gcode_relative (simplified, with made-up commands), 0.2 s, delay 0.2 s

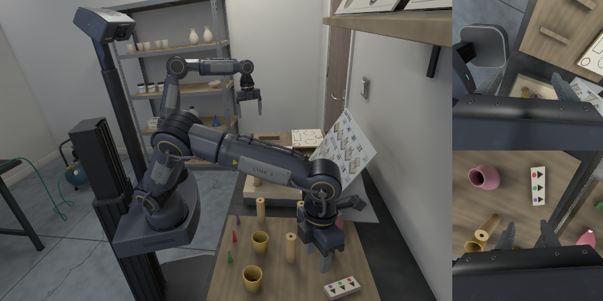R 463 -525 125, 0 0 -100, 12 -99 0, 46. L 489 254 236, -1 -10 -99, 100 -4 0, 90. Base. Camera 249 -915 644, 7 89 -45, 98 -14 -12

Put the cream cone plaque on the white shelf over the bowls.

T1 G91 G1 X17.0 Y-5.9 Z-14.0
T2 G91 G1 X-0.1 Y-0.4 Z0.2
